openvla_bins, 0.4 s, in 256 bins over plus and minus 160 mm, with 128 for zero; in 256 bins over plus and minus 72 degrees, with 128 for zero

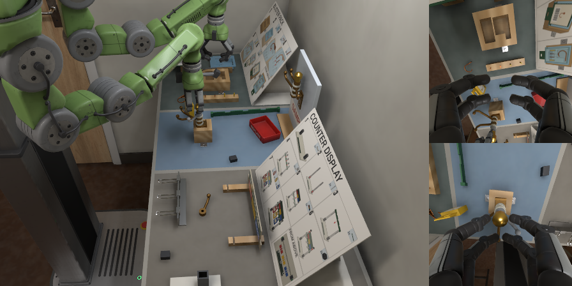R -71 -127 1207, 0 73 69, 18 67 -72, 31, tips 19 -24 146, 18 23 146, -18 10 142, -18 -10 142. L 4 -322 1354, -1 73 69, 99 11 -11, 31, tips 18 24 130, 18 -24 131, -18 -24 131, -18 24 131. Base. Camera 887, 0 -73 -69

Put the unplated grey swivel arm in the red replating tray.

132 120 135 128 193 189 63 127 129 128 128 128 128 128 136 131 128 120 131 128 128 128 128 128 128 64 128 128 128 128 128 128 128 128 128 128 128 128 128 128 128
